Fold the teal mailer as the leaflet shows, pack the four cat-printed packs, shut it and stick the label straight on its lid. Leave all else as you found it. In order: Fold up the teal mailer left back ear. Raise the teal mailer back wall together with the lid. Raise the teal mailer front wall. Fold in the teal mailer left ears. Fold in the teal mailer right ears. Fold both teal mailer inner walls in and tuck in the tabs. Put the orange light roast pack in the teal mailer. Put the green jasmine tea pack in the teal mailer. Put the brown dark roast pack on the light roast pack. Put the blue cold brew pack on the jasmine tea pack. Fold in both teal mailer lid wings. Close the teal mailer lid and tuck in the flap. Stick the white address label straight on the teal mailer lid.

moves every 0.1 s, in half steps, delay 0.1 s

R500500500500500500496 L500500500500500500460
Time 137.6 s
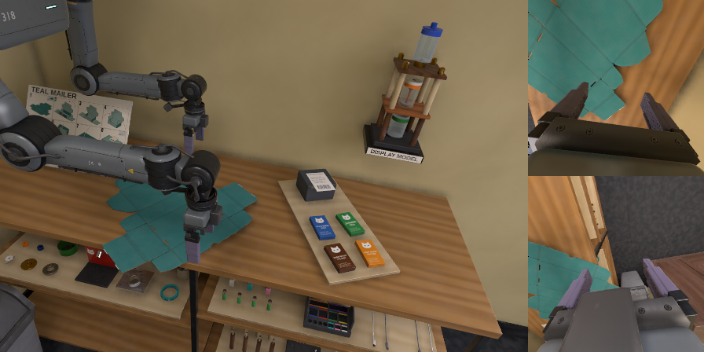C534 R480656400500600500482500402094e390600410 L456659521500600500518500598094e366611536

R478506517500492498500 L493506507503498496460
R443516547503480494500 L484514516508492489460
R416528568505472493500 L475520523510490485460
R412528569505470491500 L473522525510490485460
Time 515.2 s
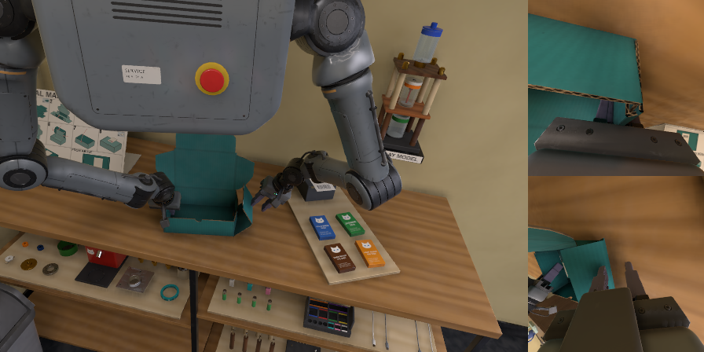C534 R515690483450583524586551502033e571601402 L440703481498586550400500496014e385607403

R451492497516512523500
R438490495515512507500
R440488496512510493500
R453488498509506485500
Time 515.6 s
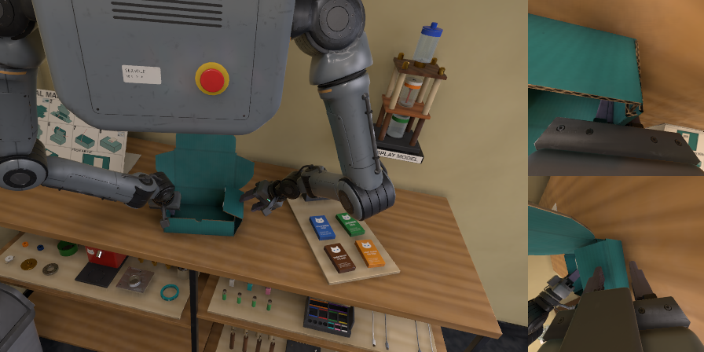C534 R505688483439569538575566502047e565603394 L440703481498586550400500496014e385607403

R461488499508506482500
R465492499508506484500
R477496498503502488500
hold
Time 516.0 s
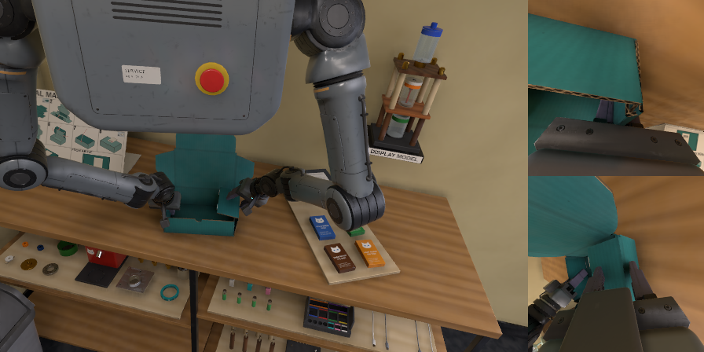C534 R495686482449573545583556502047e558604387 L440703481498586550400500496014e385607403

R501500498500500500500
hold
hold
hold
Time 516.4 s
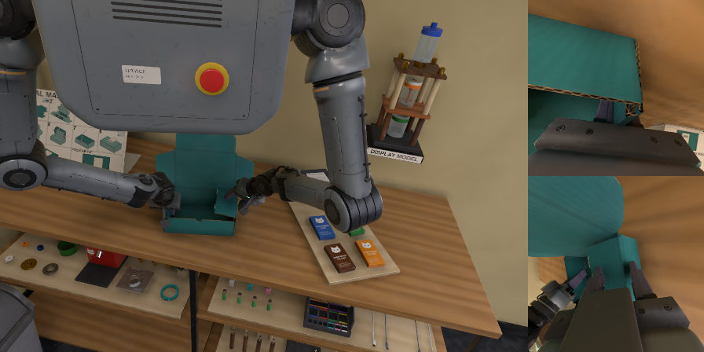C534 R494686482451574546584555502047e557604386 L440703481498586550400500496014e385607403

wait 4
R496502500505504489500
R493504501509506476500
R489506499508504468500
R493506501503500464500
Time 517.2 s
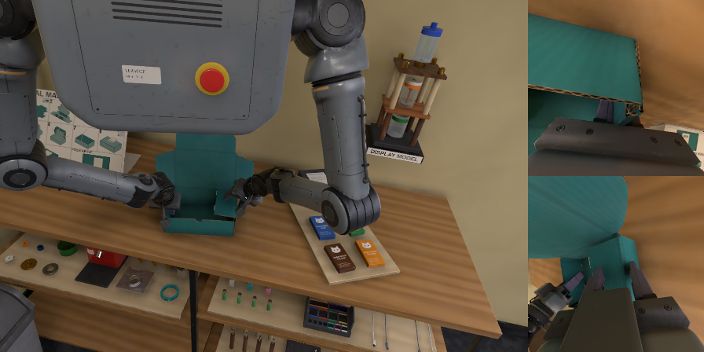C534 R494686482458576550588547502047e555604384 L440703481498586550400500496014e385607403

R496506500502500463500
R496508500501500465500
R496514498499500464500
R498520499500502467500
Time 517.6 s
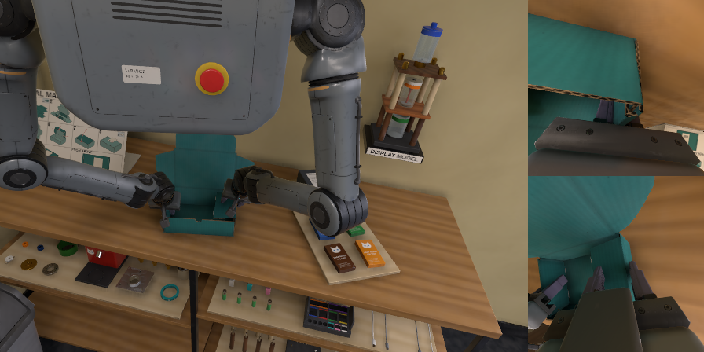C534 R492688483480583551597522503047e549605385 L440703481498586550400500496014e385607403

R500528500499500473500
R503534499500500480500
R507538499501500489500
R510540498500500496490
